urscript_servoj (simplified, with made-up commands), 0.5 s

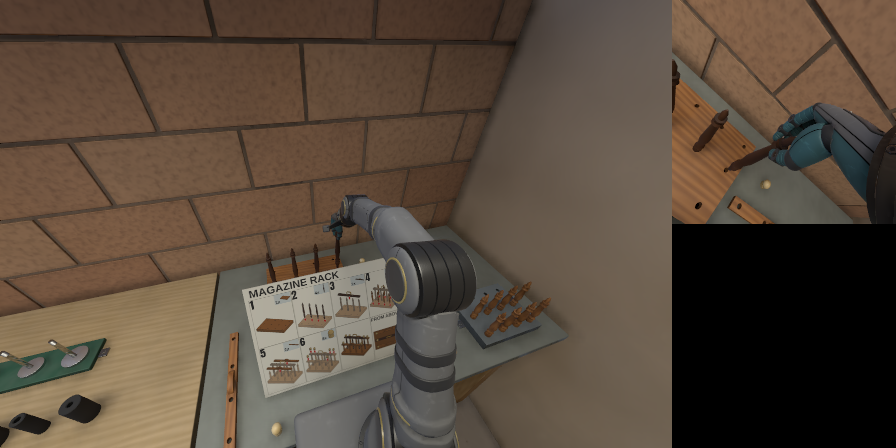R joints 18 18 14 95 1 28 -7, 582 -31 223, 5 0 -100, 100 1 5, 11, tips 12 27 104, 20 51 105, 6 52 105. Torso joints 574. Base. Camera 23 135 720, 76 -22 -61, -28 -96 0
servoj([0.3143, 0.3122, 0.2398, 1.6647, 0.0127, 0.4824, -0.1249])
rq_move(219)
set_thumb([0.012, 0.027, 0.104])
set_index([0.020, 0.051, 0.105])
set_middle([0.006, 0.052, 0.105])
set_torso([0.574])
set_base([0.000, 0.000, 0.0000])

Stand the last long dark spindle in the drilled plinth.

servoj([0.3139, 0.3329, 0.2375, 1.7019, 0.0117, 0.4231, -0.1289])
rq_move(255)
set_thumb([0.013, 0.034, 0.102])
set_index([0.019, 0.047, 0.104])
set_middle([0.006, 0.049, 0.104])
